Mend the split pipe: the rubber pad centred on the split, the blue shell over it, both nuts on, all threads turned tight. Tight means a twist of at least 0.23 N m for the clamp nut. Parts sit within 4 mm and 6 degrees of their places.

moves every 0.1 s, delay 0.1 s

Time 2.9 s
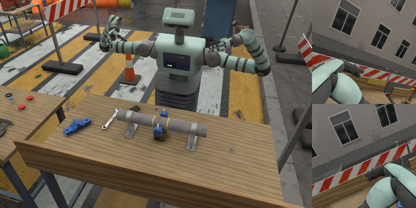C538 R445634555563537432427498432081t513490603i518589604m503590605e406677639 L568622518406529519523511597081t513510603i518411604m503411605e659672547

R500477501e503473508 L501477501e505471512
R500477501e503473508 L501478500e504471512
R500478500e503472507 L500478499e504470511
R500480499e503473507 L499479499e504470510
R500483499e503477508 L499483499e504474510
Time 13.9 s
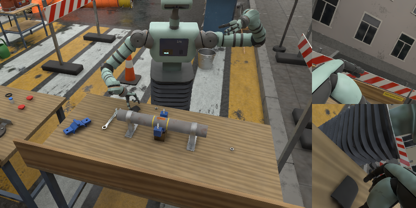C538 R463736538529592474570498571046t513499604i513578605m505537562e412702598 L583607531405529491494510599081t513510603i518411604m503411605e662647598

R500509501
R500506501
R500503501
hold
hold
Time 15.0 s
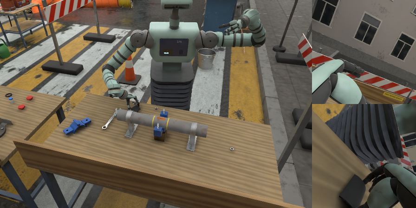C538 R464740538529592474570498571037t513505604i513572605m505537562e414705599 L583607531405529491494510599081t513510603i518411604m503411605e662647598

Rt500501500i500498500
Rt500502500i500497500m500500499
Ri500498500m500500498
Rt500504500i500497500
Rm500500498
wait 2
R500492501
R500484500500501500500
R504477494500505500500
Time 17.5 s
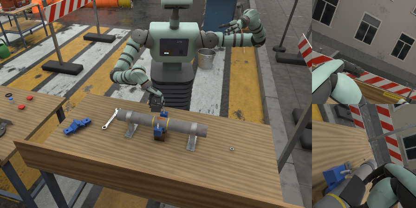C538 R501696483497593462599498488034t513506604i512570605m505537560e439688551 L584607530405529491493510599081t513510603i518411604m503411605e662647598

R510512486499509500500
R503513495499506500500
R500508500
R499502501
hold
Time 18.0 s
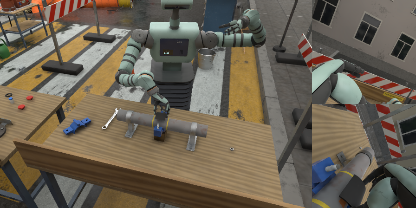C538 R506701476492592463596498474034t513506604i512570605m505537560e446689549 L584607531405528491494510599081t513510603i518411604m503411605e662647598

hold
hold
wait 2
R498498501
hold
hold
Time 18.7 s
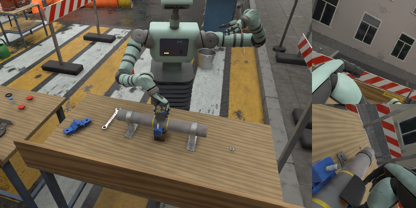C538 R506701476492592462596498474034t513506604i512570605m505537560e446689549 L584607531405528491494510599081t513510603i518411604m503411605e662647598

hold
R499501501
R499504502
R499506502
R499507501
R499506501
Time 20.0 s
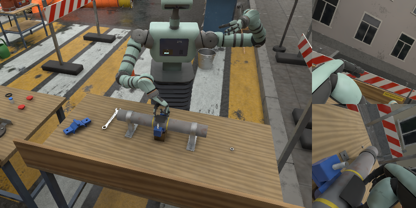C538 R506706476491592462596498474035t513506604i512570605m505537560e447692550 L584607531405528491494510599081t513510603i518411604m503411605e662647598

Rt500498500i500502500
Rt500497500i500503500
Rt500495500i500506500
Rm500500502
Rt500498500
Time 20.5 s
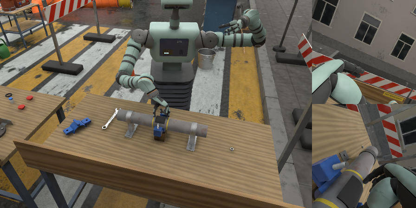C538 R506706476491592462597498474040t512503604i512574605m505537560e447692550 L584607531405528491494510599081t513510603i518411604m503411605e662647598

Rm500500502
hold
R499493502t500501500m500500501
R499486502
R499480501
R499477501
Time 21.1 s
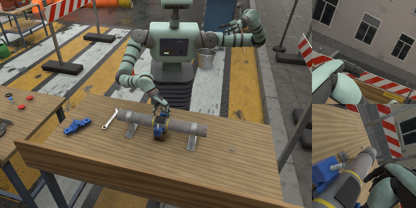C538 R506703476492592462597498474043t512501604i512577605m505537562e446690550 L584607531405528491494510599081t513510603i518411604m503411605e662647598

R500479501
R500484501
R499491501
hold
hold
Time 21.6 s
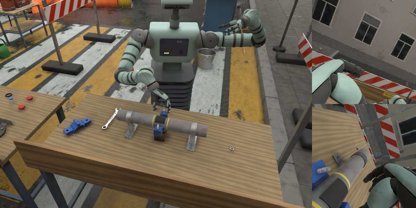C538 R506695476491592462596498474043t512501604i512577605m505537562e446685547 L584607531405528491494510599081t513510603i518411604m503411605e662647598

R499499501501502499500t500499500i500501500
R499499500503506499500
R499499500504510498500i500501500
R499499500506513498500
R499500500508517497500e507499497
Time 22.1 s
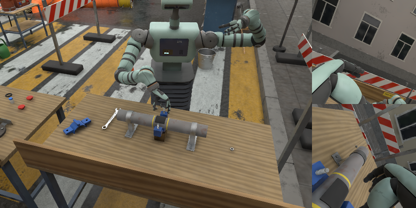C538 R506695476490594467594498465044t512501604i512578605m505537562e446685547 L584607531405528491494510599081t513510603i518411604m503411605e662647598

R499501500509521496500
R499501500510523495500
R498501499511524494500
R497501499510525492500
R497500499508525491500
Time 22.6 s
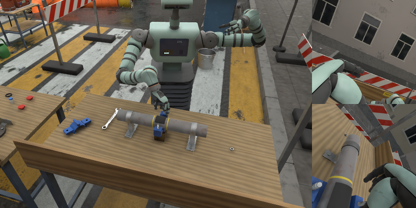C538 R506696476489599489573500432044t512501604i512578605m505537562e449684545 L584607531405528491494510599081t513510603i518411604m503411605e662647598

R497501500508524491500
R497501500507524490500
R497501500506525489500
R497502500505525489500
R497502501504525488500e504511505
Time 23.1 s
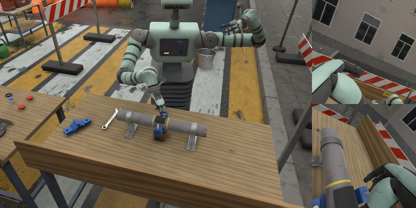C538 R505697475505600504538502408044t512501604i512578605m505537562e450685545 L584607531405528491494510599081t513510603i518411604m503411605e662647598

R497501502503524488500
R496501502502523489500
R497502502501521490500
R498502501500518491500
R498500501499515492500
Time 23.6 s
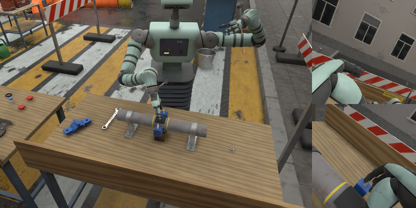C538 R505699475530595502491505401044t512501604i512578605m505537562e451691549 L584607531405528491494510599081t513510603i518411604m503411605e662647598

R498500502499511495500
R499500502500507497500
R499500501500503498500
hold
hold
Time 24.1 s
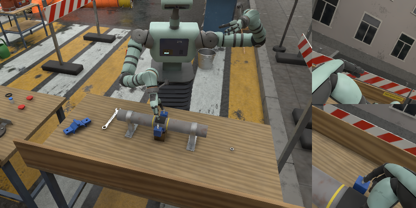C538 R505700475539592495473506404044t512501604i512578605m505537562e451694551 L584607531405528491494510599081t513510603i518411604m503411605e662647598

R499501501
R499504501
R499508502
R499511502
R499512501
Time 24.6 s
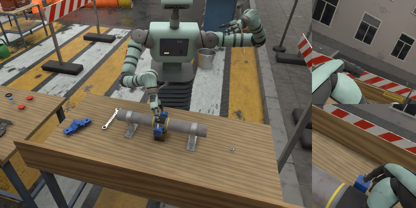C538 R505702475539592495473506404044t512501604i512578605m505537562e451695552 L584607531405528491494510599081t513510603i518411604m503411605e662647598

R499512501
R499510501
R499507501
R499506501
R499505501
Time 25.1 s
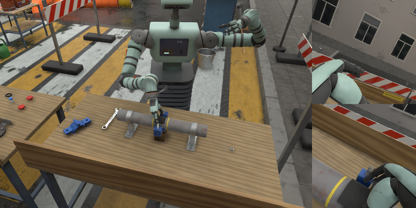C538 R505708475539592495473506404044t512501604i512578605m505537562e451698554 L584607531405528491494510599081t513510603i518411604m503411605e662647598

hold
hold
Rt500503500i500497500
Rt500505500i500495500
Rt500505500i500495500
Rt500505500i500495500
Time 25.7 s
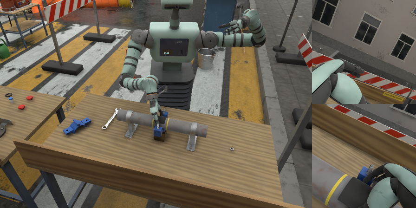C538 R505710475539592495473506404040t512504604i512575605m505537562e451699554 L584607531405528491494510599081t513510603i518411604m503411605e662647598

Rt500504500i500495500
Rt500504500i500495500
Rt501502500i501497500
Rm500500498
hold
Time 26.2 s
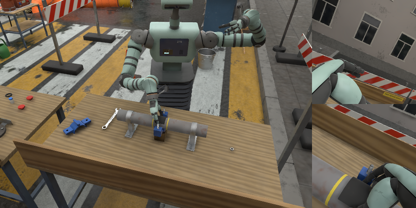C538 R505710475539592495473506404036t513506604i513571605m505537562e451699554 L584607531405528491494510599081t513510603i518411604m503411605e662647598

R499497501499500500500t500502500i500498500m500500498
R499496501498500501500
R499495502497500501500
R500494502496500501500
R501496502
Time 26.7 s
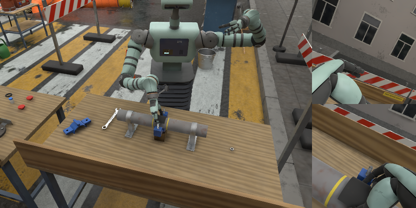C538 R505709475538592492473503404036t513506604i513571605m505537560e450699554 L584607531405528491494510599081t513510603i518411604m503411605e662647598

R501497502499500500500
hold
hold
hold
R499499501499500500500
R499500502498500499500
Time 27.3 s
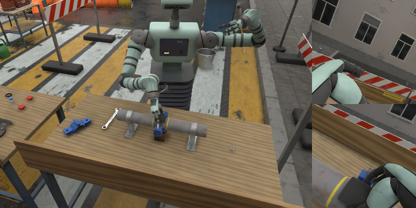C538 R505709475537592490473500404036t513506604i513571605m505537560e451699555 L584607531405528491494510599081t513510603i518411604m503411605e662647598

R498502502498499499500
R498503501498499499500
R499502501
R499501501499500500500i500499500m500500499
Rt500501500
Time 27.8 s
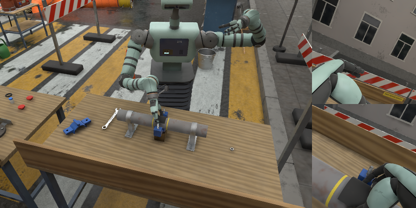C538 R505710475538591488474498403036t513506604i513571605m505537560e449700556 L584607531405528491494510599081t513510603i518411604m503411605e662647598

Rt500499500i500501500m500500501
Rt500498500m500500501
Rt500498500i500502500
Rt500497500i500503500
Rt500495500i500506500
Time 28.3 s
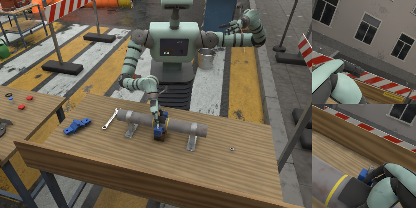C538 R505711475538592487474497403038t513504604i513573605m505537560e449701557 L584607531405528491494510599081t513510603i518411604m503411605e662647598

Rt500496500m500500501
hold
Rm500500502
R499497501
R499492501
R500486502
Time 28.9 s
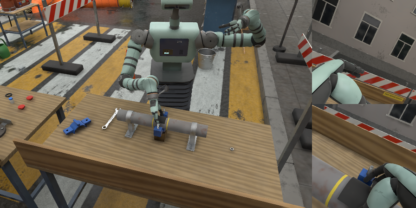C538 R505710475538592487474497403046t513499604i513578605m505537562e449701556 L584607531405528491494510599081t513510603i518411604m503411605e662647598

R500479502
R499474501
R499476501
R499483501
R499490501
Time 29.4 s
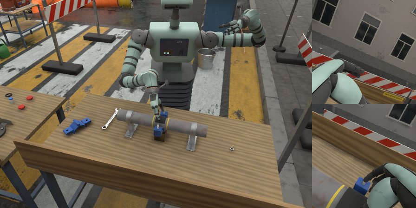C538 R505700476538592487474497403046t513499604i513578605m505537562e450697553 L584607531405528491494510599081t513510603i518411604m503411605e662647598

hold
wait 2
Ri500501500
Rt500498500i502504500m499501509
Rt500494500i504507500m499511529
Rt500491499i505508499m499537540
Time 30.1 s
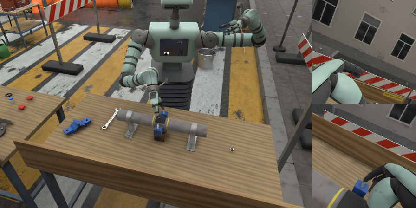C538 R505698475538592487474497403048t513498604i514581605m505536567e451696552 L584607531405528491494510599081t513510603i518411604m503411605e662647598

Rt500492499i506507499m501549533
Rm501541515
Rm501524502
hold
hold
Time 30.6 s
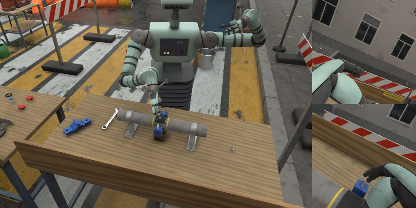C538 R505698475538592487474497403081t513489603i520589604m505585606e451696552 L584607531405528491494510599081t513510603i518411604m503411605e662647598

hold
R496492501500501500500t500505501i500492501m500494500
R492485502500502500500t500511501i500486501m500488500
R483482504500502499500t500514501i500486501m500488500
R473482505500503499500t500513500i500488500m500488500
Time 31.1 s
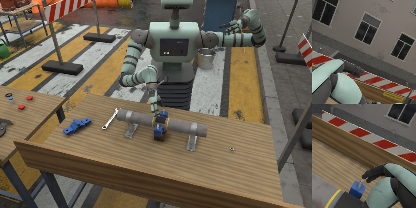C538 R503694476538591486472497404071t513496604i520579605m505581605e450695552 L584607530405528491494510599081t513510603i518411604m503411605e662647598

R460486507500505500500t500512500i500488500m500488500
R450490508500506500500t500513500i500489500m500488500
R444494509500506499500t500513500i500489500m500488500
R441498510500507499500i500495500m500495500
R440501510500507500500t500503500i500496500m500495500
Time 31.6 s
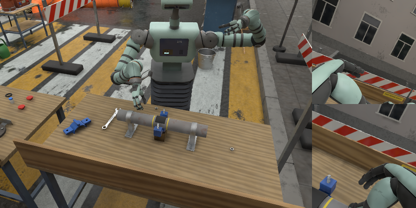C538 R478689479538591482463498407035t513515605i520562606m505564605e438695557 L584607531405528491494510599081t513510603i518411604m503411605e662647598

R441504510500506500500i500499500m500499500
R441506510500507499500t500501500i500497500m500498500
R442507509500507499500t500501500i500499500m500498500
R442509509500507500500t500503500i500498500
R442510510500507500500t500501500i500501500
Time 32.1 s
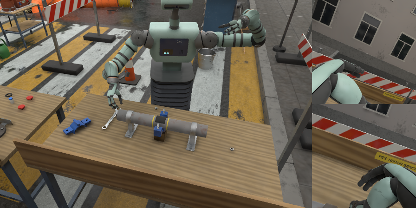C538 R446693484537590478451498413029t513518605i520559606m505560605e422696571 L583607531405528491494510599081t513510603i518411604m503411605e662647598

R442512510500507500500t500501500
R443513509500507500500e489503520
R444515509500507500500e492503517
R445517509500507500500e493502516
R445518509500507500500e494500514
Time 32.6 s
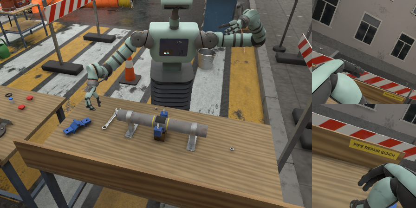C538 R414701488535590473441499420028t513519605i520560606m505560605e413697584 L583607531405529491494510599081t513510603i518411604m503411605e662647598

R446521509500507500500e496500511
R450523509500506500500e498501508
R456525508500506500500
R466525506499506500500
R476524504499505500500
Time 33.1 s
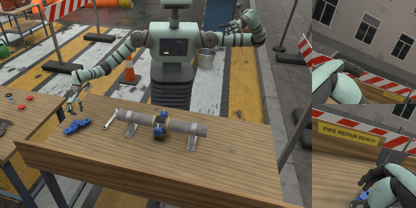C538 R386713493533589469432500427028t513519605i520560606m505560605e411697590 L583607531405529491494510599081t513510603i518411604m503411605e662647598

R486520502500503500500
R494514502500502501500
R499506501
hold
hold
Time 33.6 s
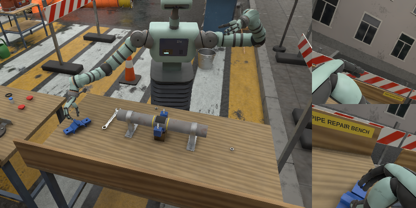C538 R381722493531589467429499430028t513519605i520560606m505560605e412699591 L583607531405529491494510599081t513510603i518411604m503411605e662647598

hold
R500499501
R500501501
R501504501
R502508500
R502512500501500499500
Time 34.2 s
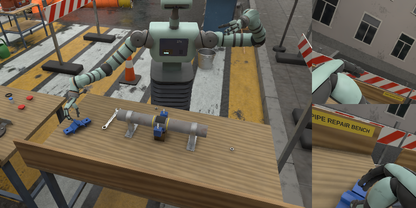C538 R381724493531589467429499430028t513519605i520560606m505560605e413700591 L583607531405529491494510599081t513510603i518411604m503411605e662647598

R501513500
R500512501500500500500
R500509501
R501506501
R501504501
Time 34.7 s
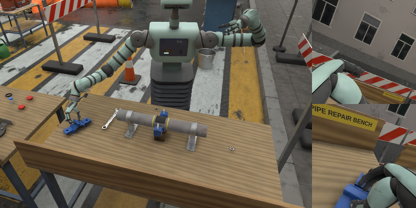C538 R381731493532589468429500430028t513519605i520560606m505560605e414701590 L583607531405529491494510599081t513510603i518411604m503411605e662647598

hold
hold
Rt500503500i500496500m500497500
Rt500505500i500494500m500495500
Rt500505500i500494500
R500498501t500505500i500494500m500495500
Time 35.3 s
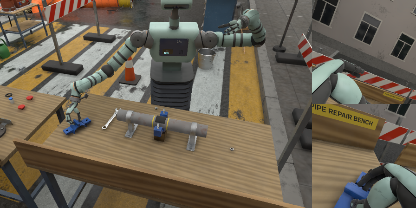C538 R381732493532589468429500430024t513521605i520557606m505557605e415702590 L583607531405529491494510599081t513510603i518411604m503411605e662647598

Rt500504500i500494500m500495500
Rt500504500i500494500m500495500
Rt500504500i500498500m500495500
Rt500505500m501500500
Rt500504499i499495499m500498499
